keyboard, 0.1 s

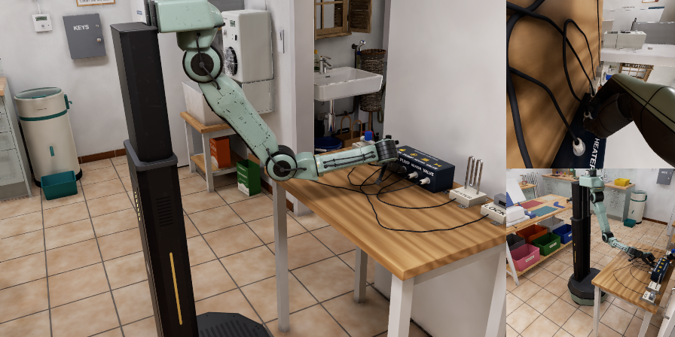R 508 706 1594, 73 59 35, -41 -2 91, 4, tips 16 40 148, 22 72 150, 9 54 76, -14 52 67. Base. Camera 753, -2 39 92, 100 5 0

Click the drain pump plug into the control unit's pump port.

> z2 thumb 0 -2 0 index 1 3 -1
